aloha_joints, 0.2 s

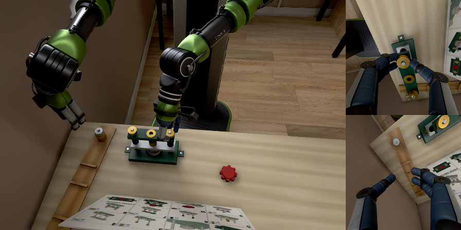R joints -8 23 67 -38 -104 -72, 581 -220 987, 0 0 -100, 26 97 0, 33, tips 0 -25 145, 12 24 147, -12 25 147. L joints -28 1 80 -19 -44 -151, 482 41 892, 0 1 -100, 99 -13 -1, 23, tips 0 21 145, 12 -18 146, -12 -19 147. Torso joints 842. Base. Camera 869 190 1542, -56 -20 -80, -31 95 -2
[-0.483, 0.010, 1.399, -0.331, -0.774, -2.636, 0.18, 0.000, 0.021, 0.145, 0.012, -0.018, 0.146, -0.012, -0.019, 0.147, -0.133, 0.395, 1.166, -0.658, -1.812, -1.256, 0.26, 0.000, -0.025, 0.145, 0.012, 0.024, 0.147, -0.012, 0.025, 0.147, 0.842, 0.000, 0.000, 0.000]

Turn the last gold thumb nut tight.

[-0.549, 0.064, 1.341, -0.624, -1.020, -2.039, 0.23, 0.000, 0.024, 0.145, 0.012, -0.021, 0.147, -0.012, -0.023, 0.147, -0.132, 0.395, 1.165, -0.657, -1.811, -1.256, 0.26, 0.000, -0.025, 0.146, 0.012, 0.025, 0.147, -0.012, 0.025, 0.146, 0.842, 0.000, 0.000, 0.000]
